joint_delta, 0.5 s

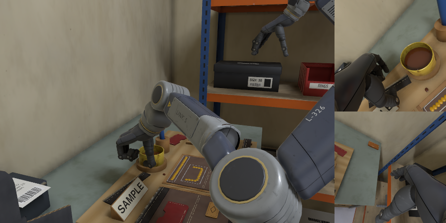R joints 63 80 -49 101 68 -99 24, 493 -327 1151, 0 0 -100, 100 0 0, 96, tips 15 -12 123, 21 106 124, 4 106 125, -13 107 122, -28 104 102. L joints 45 52 -71 80 29 -67 35, 608 243 881, 0 0 -100, -99 -11 0, 22, tips 17 -21 106, 17 -73 108, 6 -44 75, -10 -40 66, -21 -39 60. Torso joints 602. Base. Camera 130 679 1229, 62 -73 -29, -76 -65 0

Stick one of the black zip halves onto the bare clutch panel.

L512483495495482511506497t500499499i501504499m500500499r500499500l500500500 B500500500
